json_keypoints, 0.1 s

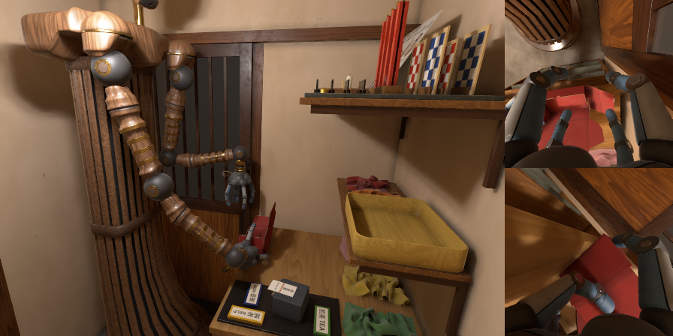R 510 84 850, 0 88 -48, 0 48 88, 83, tips 0 38 117, 71 1 181, 0 140 160, -76 1 183. L 375 325 1026, 0 0 -100, -59 81 0, 108, tips 0 58 186, 66 0 186, 0 -69 186, -68 0 186. Base. Camera 815 -1073 1624, -25 93 -26, 97 26 2
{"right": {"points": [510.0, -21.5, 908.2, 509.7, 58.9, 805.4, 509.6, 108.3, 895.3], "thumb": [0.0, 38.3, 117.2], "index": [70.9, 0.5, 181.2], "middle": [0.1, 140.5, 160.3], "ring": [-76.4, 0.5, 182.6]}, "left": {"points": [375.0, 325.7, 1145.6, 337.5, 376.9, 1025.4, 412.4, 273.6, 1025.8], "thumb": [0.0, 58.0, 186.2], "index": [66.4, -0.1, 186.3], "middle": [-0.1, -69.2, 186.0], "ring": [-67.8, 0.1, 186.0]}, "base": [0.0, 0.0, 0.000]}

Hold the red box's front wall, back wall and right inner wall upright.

{"right": {"points": [510.1, -21.5, 908.3, 509.7, 58.8, 805.4, 509.6, 108.4, 895.4], "thumb": [0.0, 38.2, 117.5], "index": [60.4, 0.6, 180.6], "middle": [-0.5, 140.2, 160.0], "ring": [-65.6, 0.5, 182.6]}, "left": {"points": [375.1, 325.7, 1145.5, 343.4, 369.0, 1025.4, 406.8, 281.5, 1025.7], "thumb": [0.0, 50.0, 183.2], "index": [54.4, -0.1, 185.3], "middle": [-0.1, -55.2, 185.0], "ring": [-53.8, 0.1, 185.0]}, "base": [-0.1, -0.1, 0.000]}
